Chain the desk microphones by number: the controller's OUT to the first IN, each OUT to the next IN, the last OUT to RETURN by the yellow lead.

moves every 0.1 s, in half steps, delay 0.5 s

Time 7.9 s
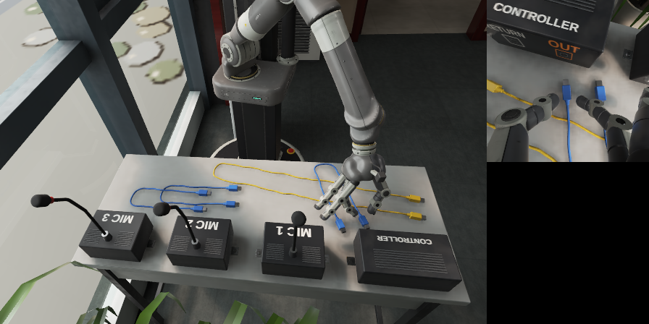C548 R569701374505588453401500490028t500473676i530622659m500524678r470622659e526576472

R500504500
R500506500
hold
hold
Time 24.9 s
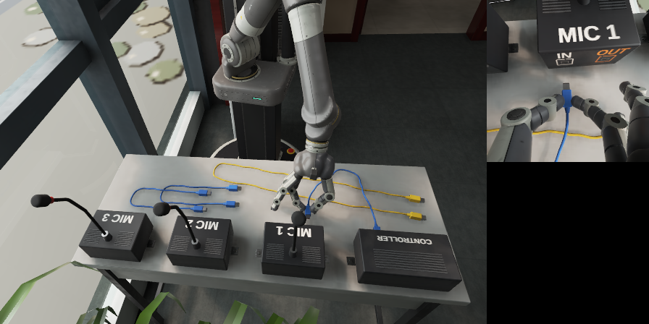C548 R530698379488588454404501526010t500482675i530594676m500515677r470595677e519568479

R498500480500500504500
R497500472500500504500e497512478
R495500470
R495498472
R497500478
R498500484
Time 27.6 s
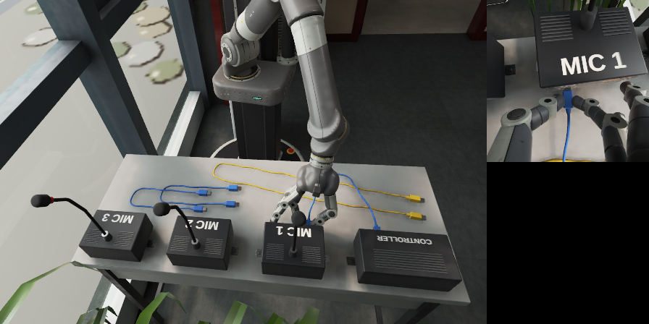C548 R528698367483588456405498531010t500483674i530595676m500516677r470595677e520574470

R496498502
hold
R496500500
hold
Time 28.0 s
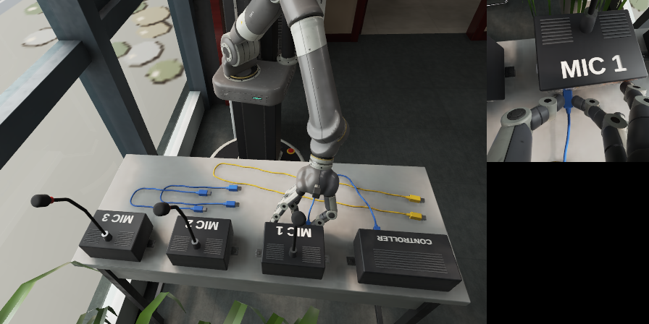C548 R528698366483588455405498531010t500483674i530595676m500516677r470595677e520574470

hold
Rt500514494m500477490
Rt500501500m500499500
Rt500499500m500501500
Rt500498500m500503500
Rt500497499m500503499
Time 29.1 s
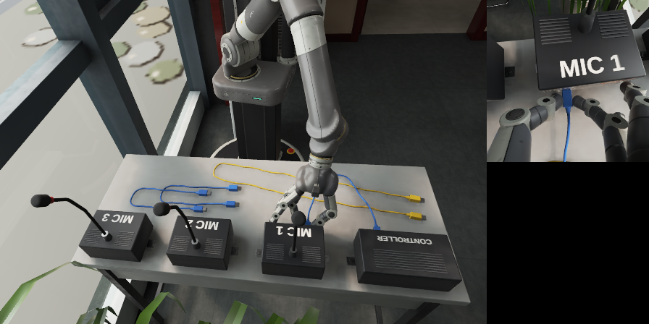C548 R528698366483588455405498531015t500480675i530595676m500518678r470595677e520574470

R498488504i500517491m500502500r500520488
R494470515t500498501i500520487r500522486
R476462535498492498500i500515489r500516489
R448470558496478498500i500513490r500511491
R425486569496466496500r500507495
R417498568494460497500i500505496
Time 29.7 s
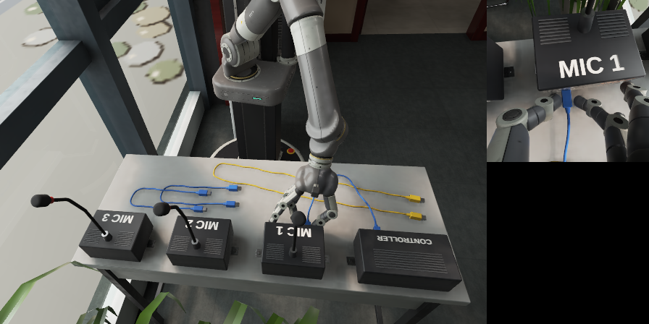C548 R528698366483588455405498531019t500477675i530598675m500520677r470597675e520574470

R422502557494462497500
R440502541494470497500r500501499
R453502528494478499500r500501499
R458504523496482498500
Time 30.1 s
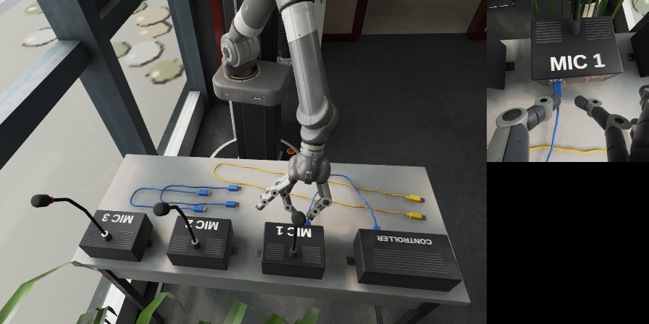C548 R522692373487587452403499524023t500476675i530620661m500522678r470620661e513566478

R458502523496482498500
R450500522494478499500e441494511
R446502524492476499500
R443504529492474499500
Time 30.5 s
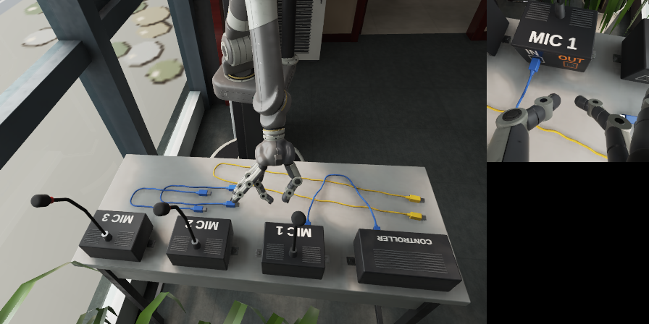C548 R505691386504584446400502495023t500476675i530624657m500522678r470624657e493557486

R437502529492472499500e461498509
R422502535492466499500e460500505
R406502541492458503500e454504499
R394502542497456506500e457508493
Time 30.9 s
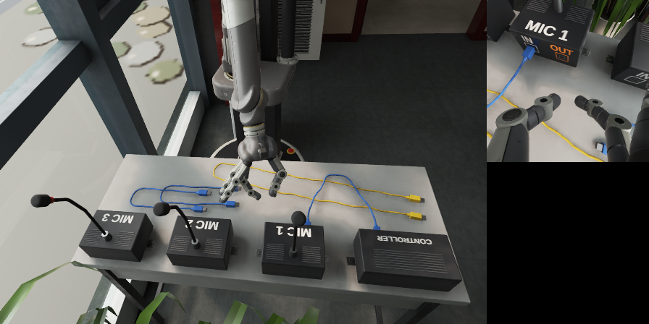C548 R496691390512582444402501482023t500476675i530624657m500522678r470624657e484555488

R394502540501454508500e464512484
R395500534507454511500e469516473
R390500527514454513500
R387502515518454514500
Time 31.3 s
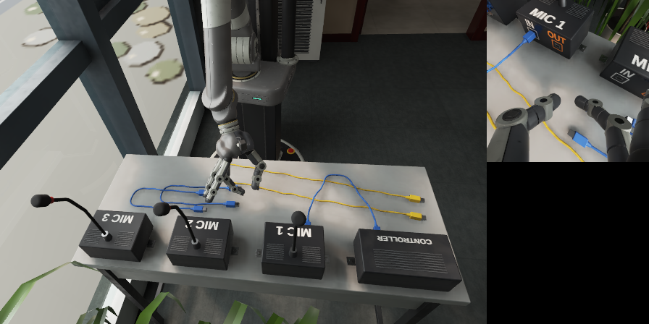C548 R483691396525578442408499460023t500476675i530624658m500522678r470624657e475555490

R392510504520456514500
R429524494515464510500
R469534490511474507500
R493524489507486505500
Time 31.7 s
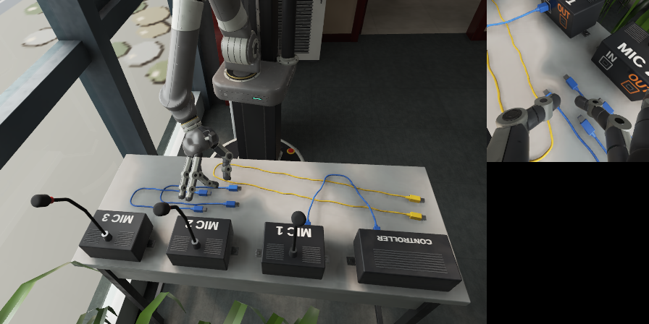C548 R460691405538580453428494431023t500476675i530624658m500522678r470624657e466557487

hold
hold
hold
hold
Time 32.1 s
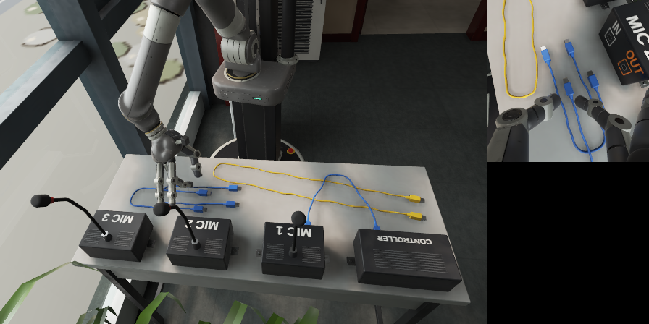C548 R439694408543587476454499411023t500476675i530624658m500522678r470625657e459564476

hold
hold
hold
hold
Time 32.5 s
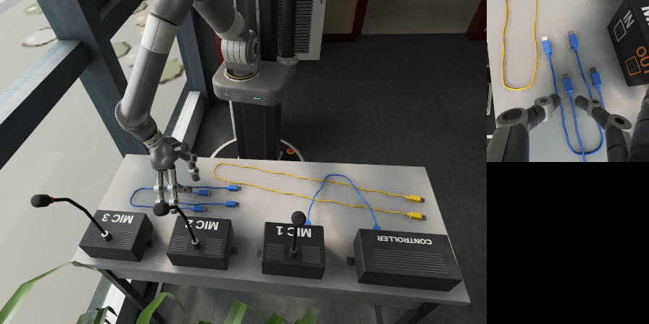C548 R438697407542589482460500408023t500476675i530624658m500522678r470625657e458567472

Ri500493506r500488509
Ri500484512
Ri500484512
Ri500491506r500497503
Ri500501500
hold
Ri500504498
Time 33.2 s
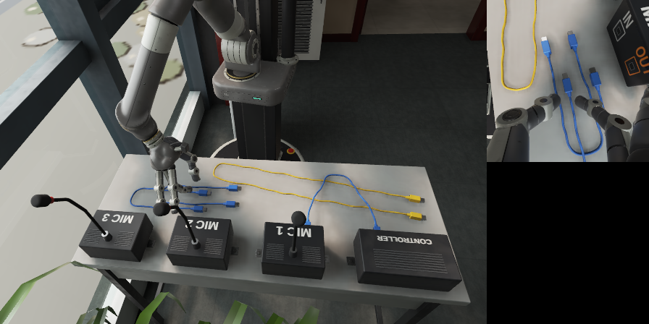C548 R439697407542589482459500409023t500476675i530616664m500522678r470616663e458567472

Ri500496502
hold
Ri500501500
hold
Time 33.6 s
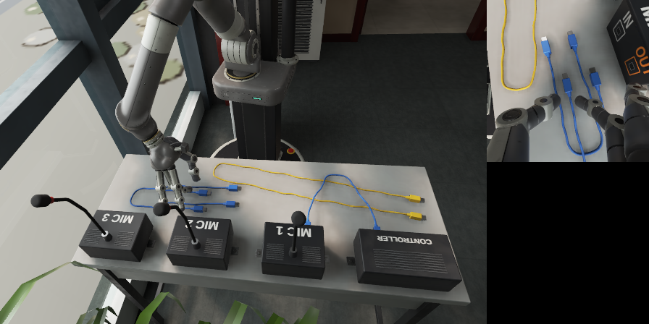C548 R439697407542589482459500409023t500476675i530605672m500522678r470614666e458567472

Ri500507496
Ri500504497
Ri500502499
hold
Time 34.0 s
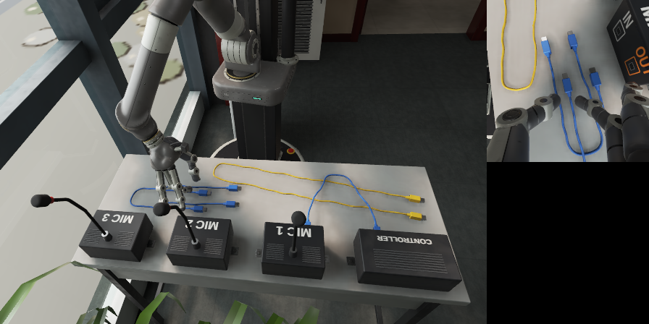C548 R439697407542589482459500409023t500476675i530599676m500522678r470613666e458567472

Ri500504497
Ri500503498
Ri500503498
Ri500505497
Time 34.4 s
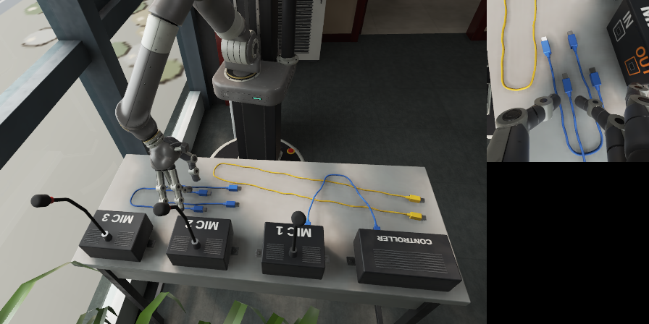C548 R439697407542589482459500409023t500476675i530604673m500522678r470613666e458567472

Ri500504497
R509506495500494500500i500502498
R526516485500484500500i500498501
R532526480500484500500i500493504
R523530487500492500500i500491505
R509524493i500493503
R503514494i500496502
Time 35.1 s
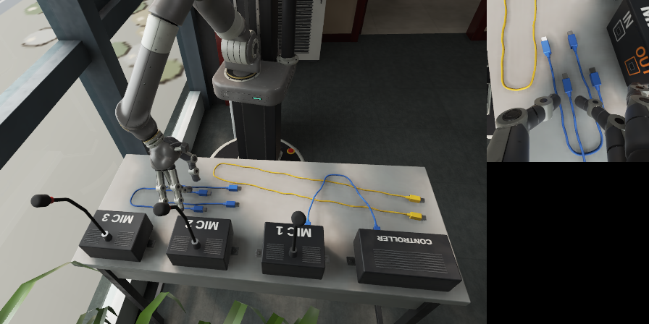C548 R439697407542589482459500409023t500476675i530606671m500522678r470613666e458567472

R501508492i500496501
R500506496i500496501
R498506500
hold
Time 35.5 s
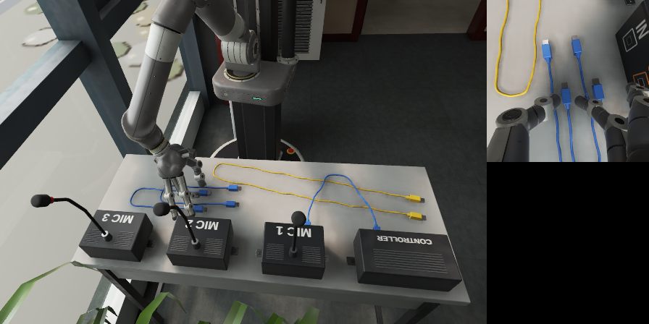C548 R444702404544589486468500405023t500476675i530601674m500522678r470613666e458570467

R500502500
hold
hold
Rt500504501i500532480m500496501r500511491
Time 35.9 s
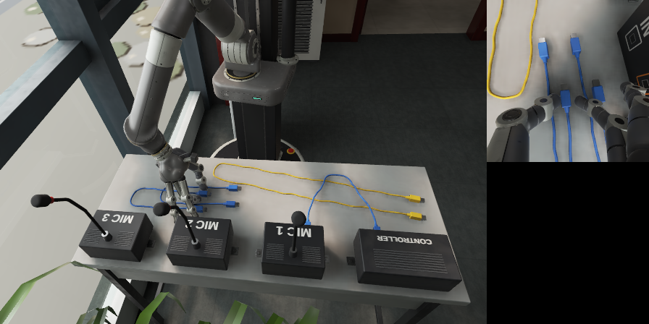C548 R444705402544589486468500405023t500476675i530594677m500522678r470613666e458572465

hold
R500504500m500496500
R500504496498500500500t500505500m500494500
R497504494t500505500
Rt500505498i500509492m500492497
Rt500517493i500505496m500476488r500495504
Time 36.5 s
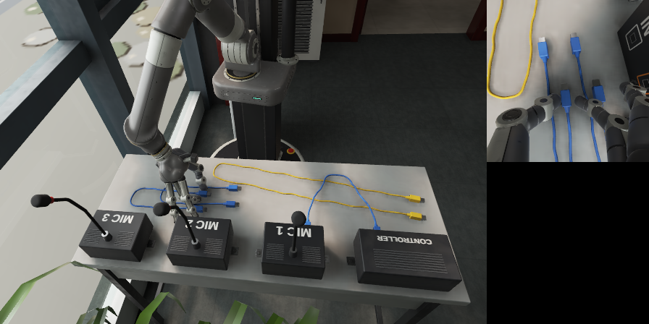C548 R444705403544589486468500405022t500476676i530600674m500521678r470615665e458572465

Rt500526487i500499500m500462478r500493506
Rt500526487i500493505r500492506
Rt500527487i500492505m500462478r500492506
Rt500528486i500492505m500460476r500492506
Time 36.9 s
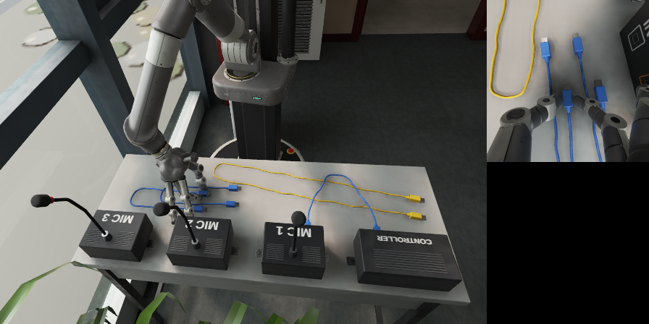C548 R445705403544589487469501405014t500480676i530615665m500517679r470624658e458572465

Ri500492505m500459475r500492505
Ri500492504r500492505
Ri500493504r500492505
Rr500492505
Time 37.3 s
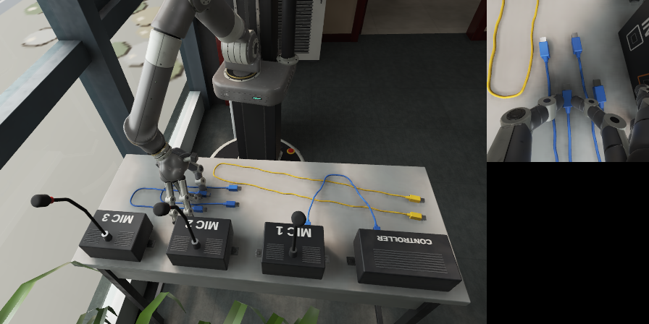C548 R444705403544589486469500405010t500482675i530612667m500515677r470618663e458572465

R502500504i500495502r500492505
R503494508
R504484514498504498500r500492505
R500472518494512497500r500492504
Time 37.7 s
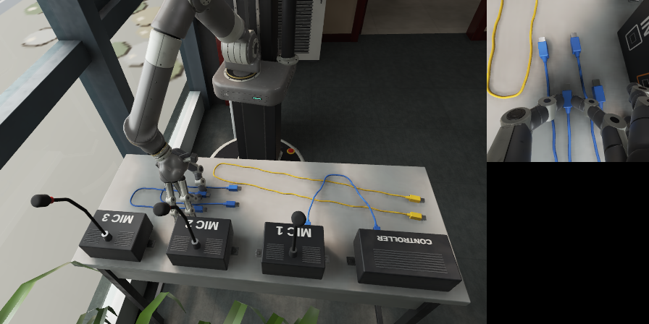C548 R444705402544589485468500405010t500482675i530602673m500515677r470610668e458572465

R496466519485522494500t500523489i500498501m500465481r500493503
R492472517477534493500t500518492i500494502m500472486r500493503
R485480514471544495500t500514494m500479490r500493503
R479482510472546501500i500498501r500496502
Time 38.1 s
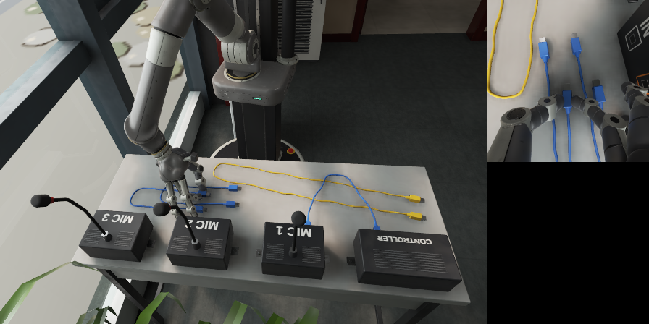C548 R444704403544589485468499405010t500482675i530595676m500515677r470605671e458571466

R475484507475546507500i500502499r500499500
R470488501479546512500t500512495i500503499m500481491
R470492499486544518500t500515494i500503499m500476489r500502499e515480541
R472494499492536519500t500518492m500472486e516484532
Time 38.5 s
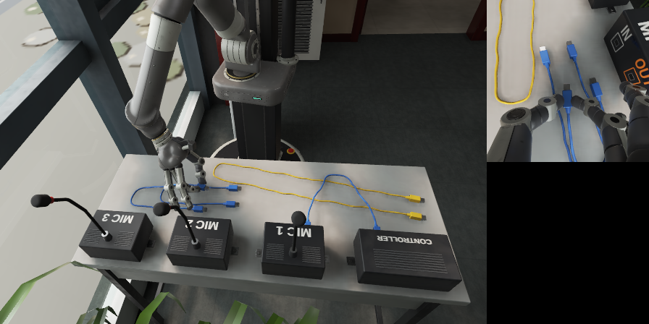C548 R444698406543584468453491412010t500482675i530593677m500515677r470596676e458565476

R474494499496530519500t500521490m500468483e520488520
R473496495498528518500t500525488i500501500m500463479
R473496495504528518500t500528486m500459475r500501500
R471498493508528515500
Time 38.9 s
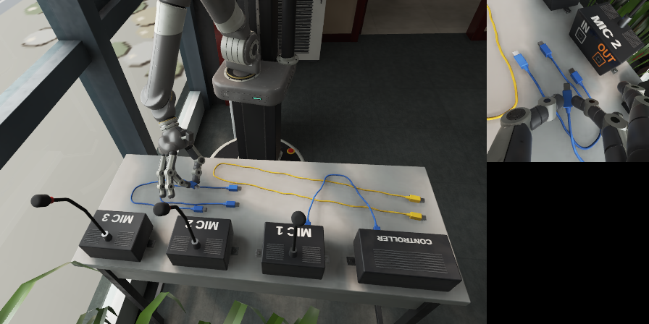C548 R438694407523577440427473437011t500482675i530592677m500516677r470592677e459558487

R471496493508528515500
R465496490509532511500m500458475
R456496489515538504500
R450500488515542494500
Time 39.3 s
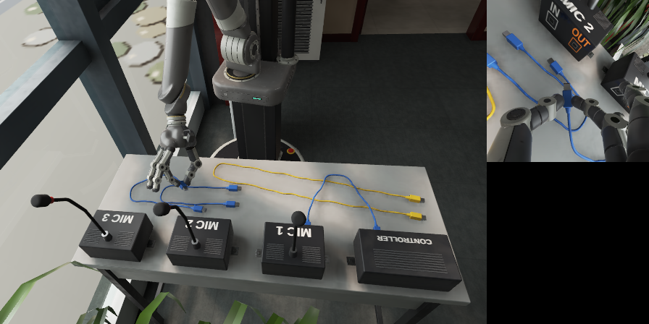C548 R431693406497576435418460458010t500482675i530594677m500516677r470594677e463556492

R448500486512544484500
R450500488507542477500
R461502490501532476500e451510498
R471502491497522478500
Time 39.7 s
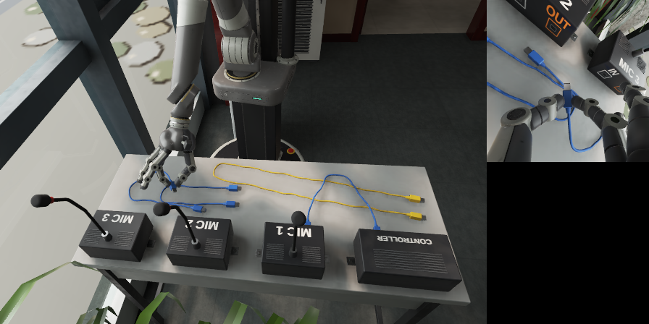C548 R423693405474579445414455477010t500482675i530595677m500516677r470595676e473556487

R477504491495518478500
R473504491491520477500t500526487i500499500m500460477r500499500e445510508
R475506489487518475500e441512513
R478508486487518473500t500527486m500458475e435516516
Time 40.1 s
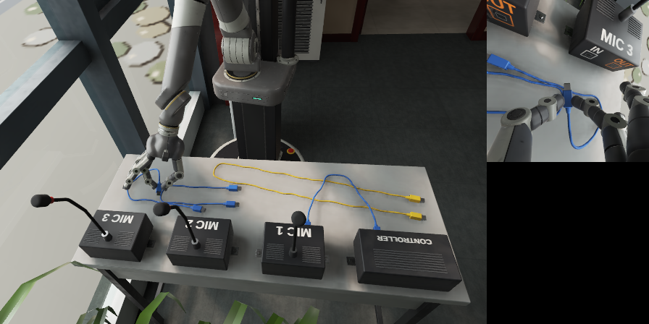C548 R413694403469586460406466499010t500482675i530595677m500516677r470595677e469558484

R479510478488514479500i500501500e439518511
R485514474488508485500e448520502
R492512481493504493500e468514500
R497504492
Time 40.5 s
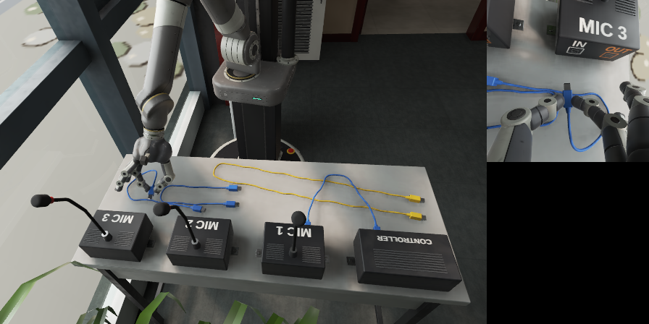C548 R407695402478590462403483516010t500482675i530594677m500516677r470595677e458560485

Rt500524488i500498500m500463479r500499500
Rt500519491i500497501m500470485r500496502
Rt500513494i500495502m500478490r500495502
R500500500t500512496i500498501m500481492r500498501
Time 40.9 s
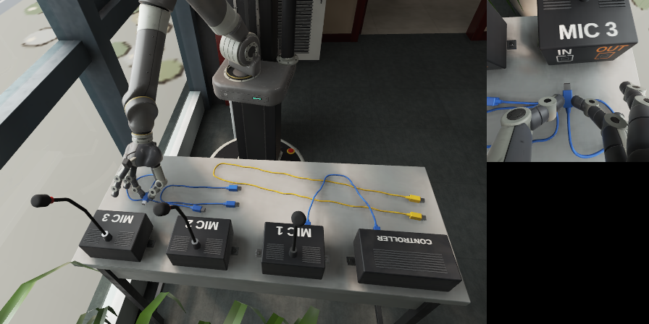C548 R403698396489589455404502528010t500482675i530595677m500516677r470594677e445564486

Rt500512495i500501500r500501499
Ri500503499r500503499
hold
R500500498r500503499
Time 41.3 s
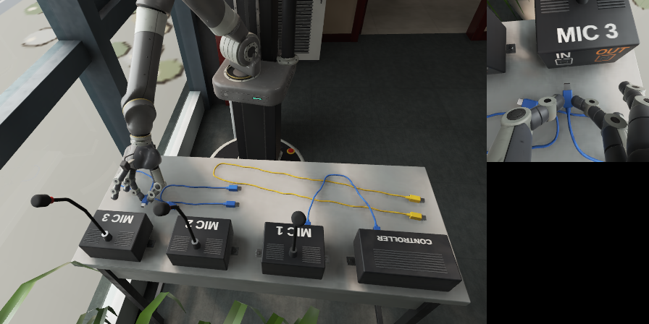C548 R403698396489588455404502528010t500482675i530593677m500516677r470593677e444564486

R500500486
R499500476
R497500470
R495500470
R495500474
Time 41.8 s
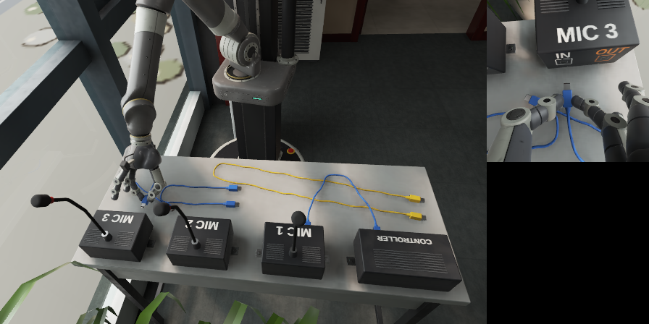C548 R403698396489588455404502528011t500481675i530593677m500516677r470593677e444564486

R497500478
R498498482
R499498488
R497500490
